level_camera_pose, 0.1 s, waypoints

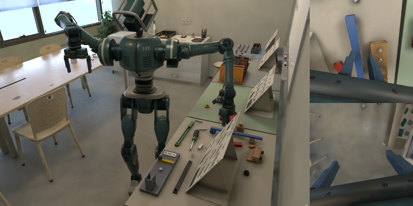R -422 440 1251, 0 100 0, 98 0 -18, 110. L 415 838 1304, 0 100 1, 73 0 69, 29. Base. Camera 925, -2 46 89, 100 3 0
R395610563500600500598500482110 L604710576500600501573500569029 B500500500

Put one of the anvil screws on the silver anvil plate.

R394610563 L616708582500600501562500578029 B500501500
